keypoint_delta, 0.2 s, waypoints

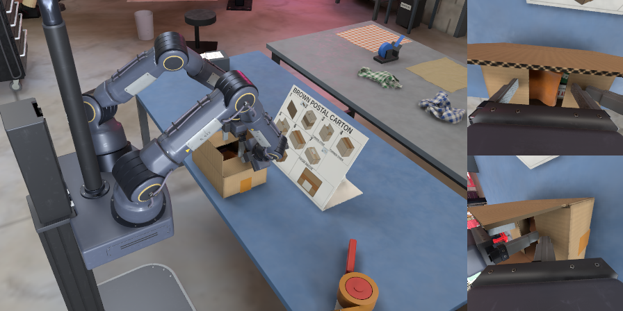R 49 970 1237, -40 70 59, 35 71 -61, 0. L 5 969 1322, -4 100 -2, 50 0 -87, 110. Base. Camera 1083, 0 61 79, 100 -1 0

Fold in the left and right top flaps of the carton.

R500501500499497502502503496 L501501499498498501503500494 B500500500
